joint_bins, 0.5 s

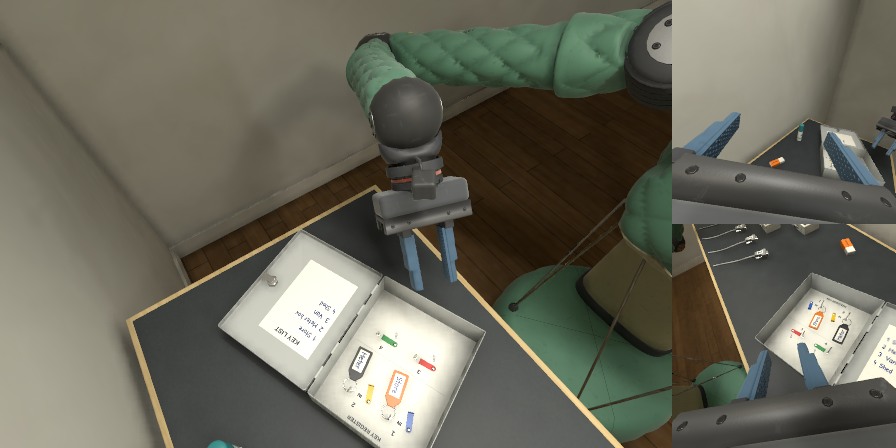R joints 46 63 -32 135 -84 71 -9, 578 -196 118, 22 66 -71, 95 -32 0, 36. L joints 47 50 -18 120 -93 47 -12, 753 225 318, 59 -81 -7, -81 -58 -13, 110. Torso joints 467. Camera 786 -55 576, -26 -51 -82, -84 53 -6

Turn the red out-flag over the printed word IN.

122 146 147 128 153 121 115 255 128 127 127 127 128 128 128 255 128
